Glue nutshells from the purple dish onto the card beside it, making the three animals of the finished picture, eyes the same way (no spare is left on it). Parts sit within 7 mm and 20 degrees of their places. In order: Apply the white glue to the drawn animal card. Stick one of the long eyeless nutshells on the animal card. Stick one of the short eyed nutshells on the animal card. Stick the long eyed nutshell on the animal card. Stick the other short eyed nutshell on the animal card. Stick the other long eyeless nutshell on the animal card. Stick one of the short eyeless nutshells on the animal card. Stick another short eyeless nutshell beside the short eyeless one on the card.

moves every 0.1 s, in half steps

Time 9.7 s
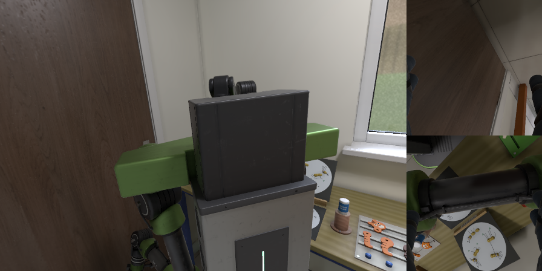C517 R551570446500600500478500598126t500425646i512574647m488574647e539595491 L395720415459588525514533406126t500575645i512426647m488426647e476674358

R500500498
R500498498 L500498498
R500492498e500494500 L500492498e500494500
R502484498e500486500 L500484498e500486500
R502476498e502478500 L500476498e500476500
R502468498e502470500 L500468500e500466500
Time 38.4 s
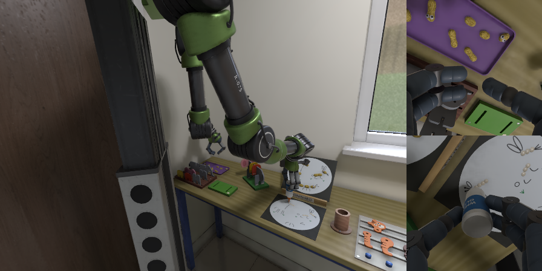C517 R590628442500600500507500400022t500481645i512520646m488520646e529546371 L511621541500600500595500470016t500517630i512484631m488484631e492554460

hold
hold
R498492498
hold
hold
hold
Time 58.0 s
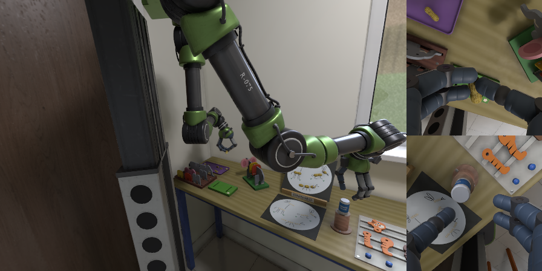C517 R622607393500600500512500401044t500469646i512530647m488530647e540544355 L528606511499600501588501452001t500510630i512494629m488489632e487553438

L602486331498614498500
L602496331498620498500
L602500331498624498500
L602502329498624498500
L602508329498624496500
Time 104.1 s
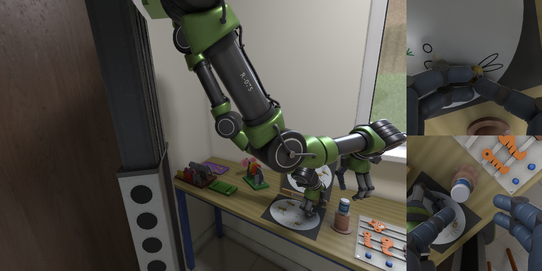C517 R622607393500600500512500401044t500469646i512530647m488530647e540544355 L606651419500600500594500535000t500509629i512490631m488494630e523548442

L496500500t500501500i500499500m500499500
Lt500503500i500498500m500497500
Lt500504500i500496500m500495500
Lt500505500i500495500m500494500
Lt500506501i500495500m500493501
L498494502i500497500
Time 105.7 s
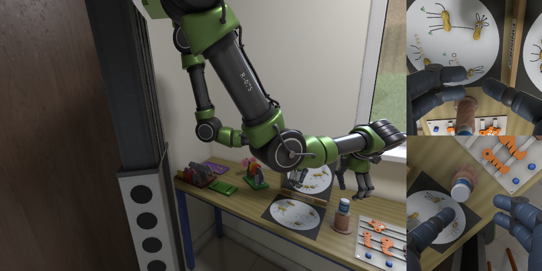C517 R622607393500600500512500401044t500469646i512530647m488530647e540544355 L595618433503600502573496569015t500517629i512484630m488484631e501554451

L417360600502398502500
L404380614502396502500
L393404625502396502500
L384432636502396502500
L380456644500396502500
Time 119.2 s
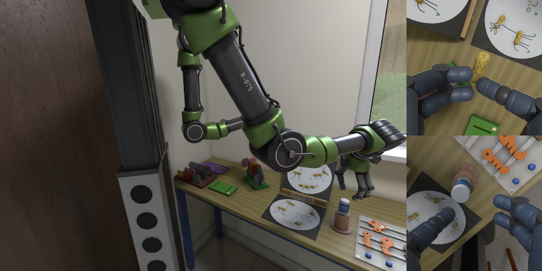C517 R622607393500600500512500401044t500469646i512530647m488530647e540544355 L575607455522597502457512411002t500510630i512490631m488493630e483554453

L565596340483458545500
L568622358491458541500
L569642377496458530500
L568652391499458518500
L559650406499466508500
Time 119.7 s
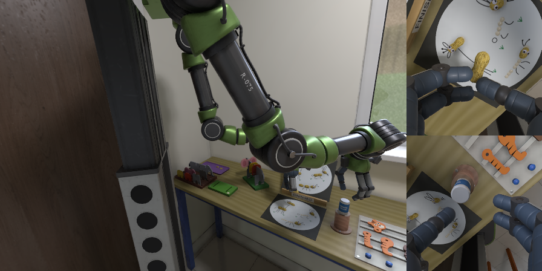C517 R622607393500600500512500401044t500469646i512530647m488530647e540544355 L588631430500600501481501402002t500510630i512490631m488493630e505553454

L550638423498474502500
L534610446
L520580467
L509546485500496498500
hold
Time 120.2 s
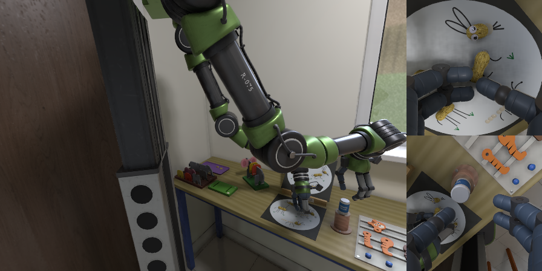C517 R622607393500600500512500401044t500469646i512530647m488530647e540544355 L594649421500600500489500401002t500510630i512490631m488493630e521550450

L498508498
hold
hold
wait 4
L500498502
hold
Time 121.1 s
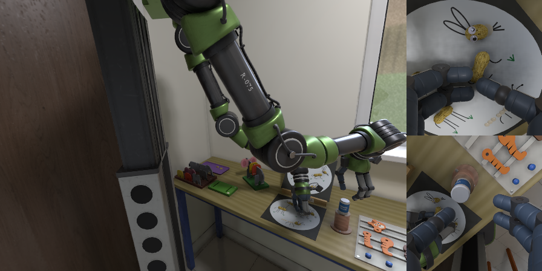C517 R622607393500600500512500401044t500469646i512530647m488530647e540544355 L594650421500600500489500401002t500510630i512490631m488493630e522549450

hold
L498500500
hold
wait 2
L498504500
L500510502500502500500
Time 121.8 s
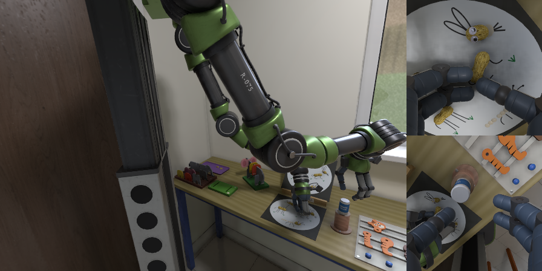C517 R622607393500600500512500401044t500469646i512530647m488530647e540544355 L594650421500600500489500401002t500510630i512490631m488493630e522549450

L500510502
hold
L498502500
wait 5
L496500500
hold
hold
Lt500499500i500503499
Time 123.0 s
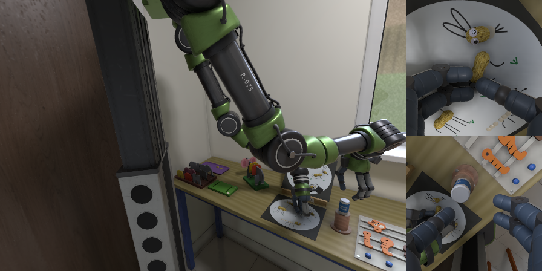C517 R622607393500600500512500401044t500469646i512530647m488530647e540544355 L594652421500600500488500401002t500511630i512490631m488493630e524549450

L498498500t500500501i500501500
Lt500502500i500498500m500498500
L498496500t500503500i500497500m500497500
L498486502496500500500t500505500i500495500m500495500
L496468506492500501500t500506500i500495500m500493501
L489438519m500494501
L477408536t500502499
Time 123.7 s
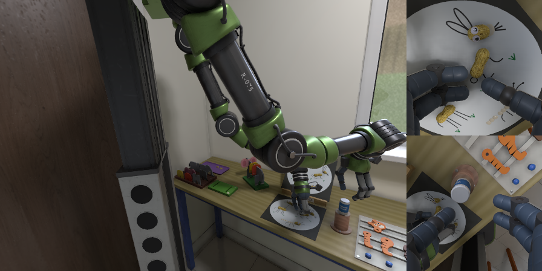C517 R622607393500600500512500401044t500469646i512530647m488530647e540544355 L593648422500600497488497401014t500517630i512485631m488487630e521550451

L462378559m500497500
L448356579
L439346596500500500500
L430348607500498500500
L423364623500490500500
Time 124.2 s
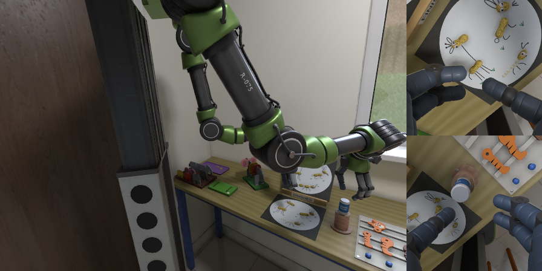C517 R622607393500600500512500401044t500469646i512530647m488530647e540544355 L585623436500600496489496401016t500517629i512484631m488484631e501554455

L414384636502476502500
L405412650502446502500
L399438659502416502500
L394464665502390502500
L394480669500376502500
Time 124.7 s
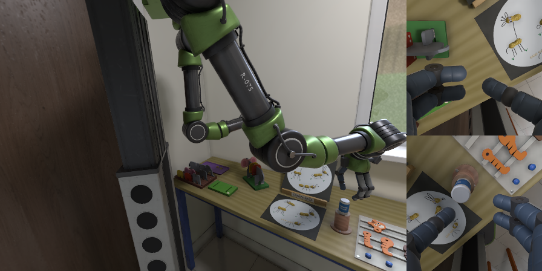C517 R622607393500600500512500401044t500469646i512530647m488530647e540544355 L568606464501600496524496403016t500517629i512484631m488484631e483554451

L394492669502370502500
L394496671502368502500
L394500671502368502500
L394504671502368502500
L394518671502368500500
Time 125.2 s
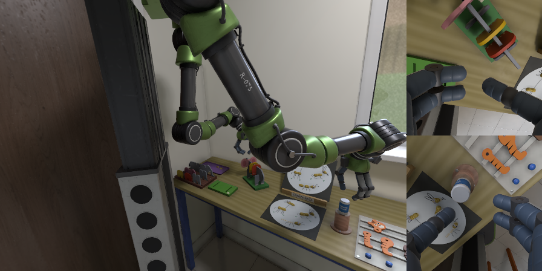C517 R622607393500600500512500401044t500469646i512530647m488530647e540544355 L549605496503600497588496453016t500517629i512484631m488484631e478552438

L394536667502366502500
L396564661502366502500
L403588652502366502500
L412616636504368502500
L421636623504370502500
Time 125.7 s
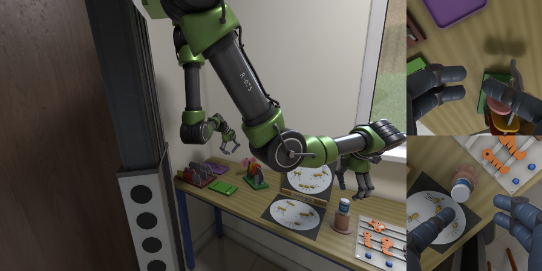C517 R622607393500600500512500401044t500469646i512530647m488530647e540544355 L531617525504600499593497537016t500517629i512484631m488484631e486553438

L430648609504380502500
L437648598504394502500
L448626581504424500500
L460598561504452500500
L475562538
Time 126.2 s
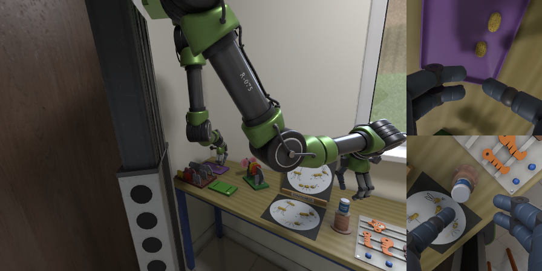C517 R622607394500600500512500401044t500469646i512530647m488530647e540544355 L521642543502600502553497585016t500517629i512484631m488484631e491554450

hold
hold
L496502502
hold
hold
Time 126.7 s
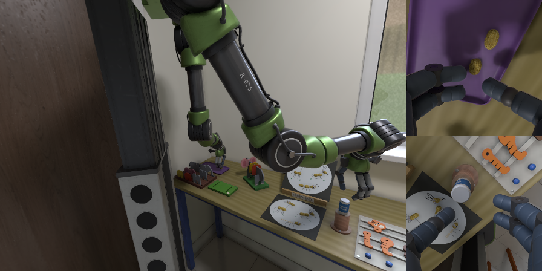C517 R622607393500600500512500401044t500469646i512530647m488530647e540544355 L519647546502600503550497587016t500517629i512484631m488484631e491554453

L498510500500492500500
L500522500500486500500
L500526500500486500500
L498526500500490500500
L498518500
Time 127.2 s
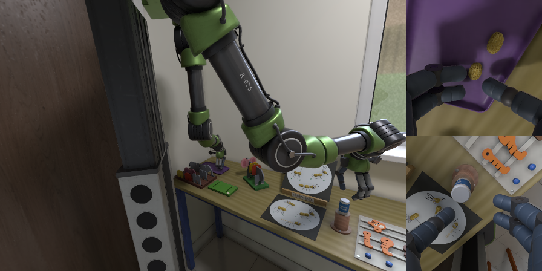C517 R622607394500600500512500401044t500469646i512530647m488530647e540544355 L519650546502600503544497590016t500517629i512484631m488484631e492554454

L498512498
L498506498
hold
hold
hold
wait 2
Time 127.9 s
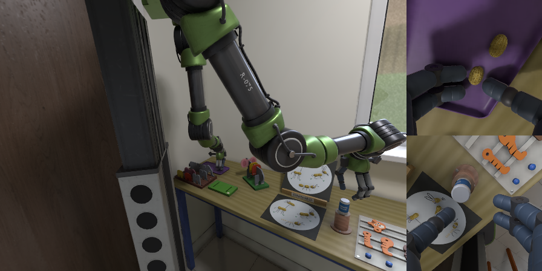C517 R622607393500600500512500401044t500469646i512530647m488530647e540544355 L519652546502600503543497590016t500517629i512484631m488484631e492554455

L500498500
hold
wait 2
L498498498t500496500i500505500m500504500
Lt500495500m500505500
Lt500495500i500506500
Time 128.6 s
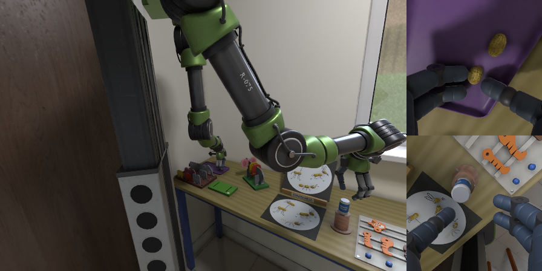C517 R622607394500600500512500401044t500469646i512530647m488530647e540544355 L519652546502600503543497590011t500514629i512487631m488486631e492554455

Lt500495500i500506499m500505500
Lt500495500i500506499m500505500
Lt500495500i500505500m500505500
Lt500500499i500501499m500505500
Lt500498498i500502498m500500499
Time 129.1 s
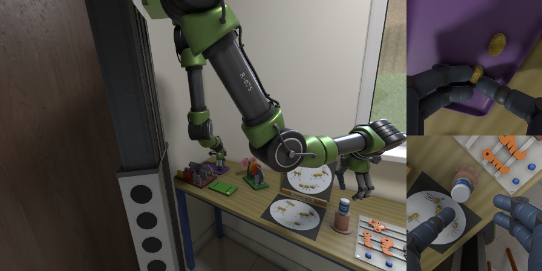C517 R622607393500600500512500401044t500469646i512530647m488530647e540544355 L519651546502600503543497590002t500511631i512490632m488493631e492554455

Lt500496497i500504497m500500499
Lm500500499
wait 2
L498498498
L498492498
L498484498
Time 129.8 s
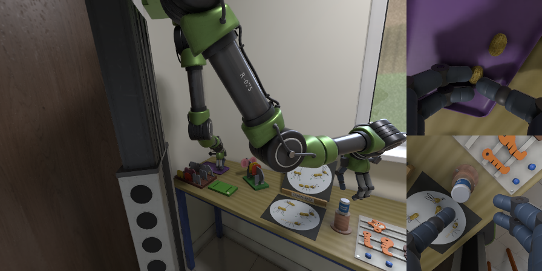C517 R622607393500600500512500401044t500469646i512530647m488530647e540544355 L519651546501600503543497590002t500511630i512489631m488494630e492554455

L498476500
L498470500
L498474500
L498484498
hold
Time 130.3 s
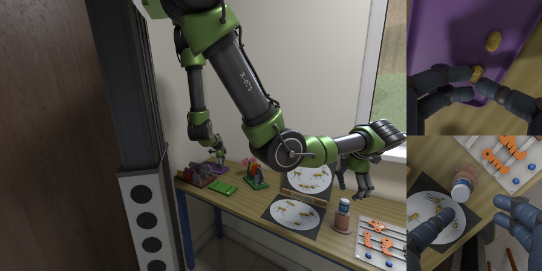C517 R622607393500600500512500401044t500469646i512530647m488530647e540544355 L519647546501600503543497590002t500510630i512489632m488494630e491554453

hold
hold
L505478484500504500500
L512452469500512500500
L522414445500536500500
L529384426502564500500
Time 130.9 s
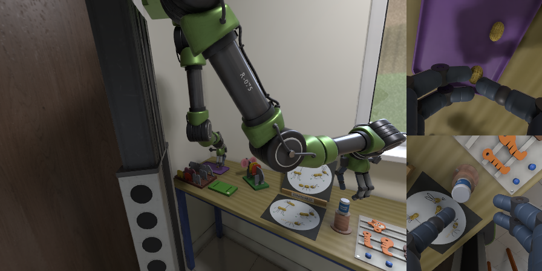C517 R622607394500600500512500401044t500469646i512530647m488530647e540544355 L521642543501600503548497588002t500510630i512489632m488494630e490554448

L536364412500594500500
L543354403500614498500
L551356399500626498500
L562364394500630498500
L580388387500632498500
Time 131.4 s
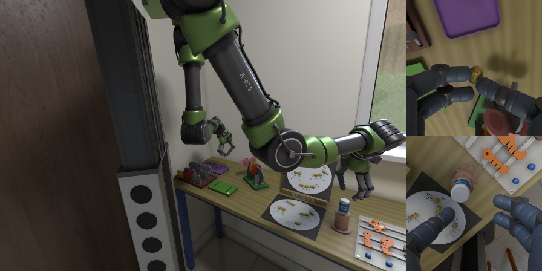C517 R622607393500600500512500401044t500469646i512530647m488530647e540544355 L529616525502600502592497538002t500510630i512489632m488494630e486552435

L595414378498632498500
L605446369498632498500
L608470361498632498500
L603488353498632498500
L595496344498632498500
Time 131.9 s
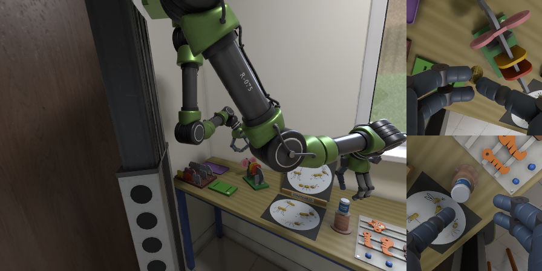C517 R622607393500600500512500401044t500469646i512530647m488530647e540544355 L548605501502600500589498455002t500510630i512489632m488494630e480552439

L586500336496632500500
L576500331496632500500
L566500326496632500500
L557500322496632500500
L543502319496628500500
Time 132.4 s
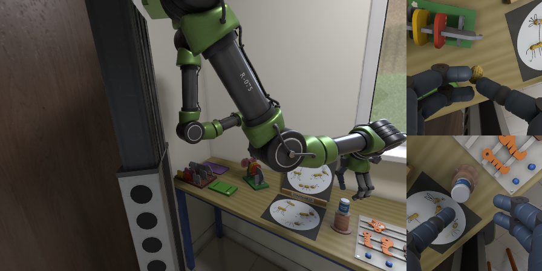C517 R622607393500600500512500401044t500469646i512530647m488530647e540544355 L562605470500600498525498403002t500510630i512489632m488494630e480553449

L529510316498620500500
L523536319498594500500
L522568327498566500500
L527602344t500497499i500506497
L534628362
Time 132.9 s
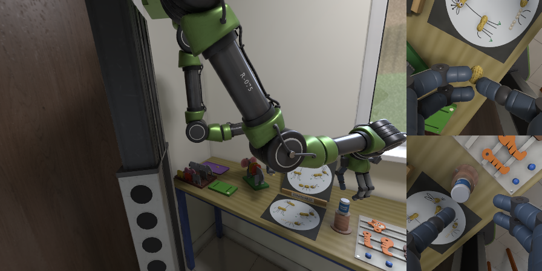C517 R622607393500600500512500401044t500469646i512530647m488530647e540544355 L568613437498600498467498406002t500510630i512489632m488494630e488554455

L539644376
L542652389
L539648402
L532636418
L522608443
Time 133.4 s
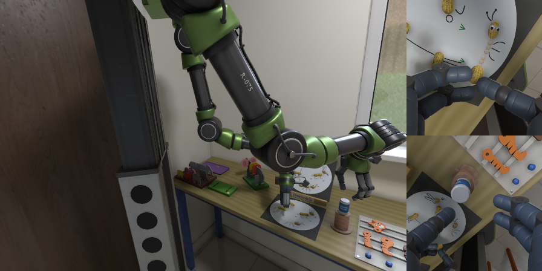C517 R622607393500600500512500401044t500469646i512530647m488530647e540544355 L576640416498600498464497407002t500511630i512489631m488494630e504553452

L513578465
L505544484
L500522494
hold
hold
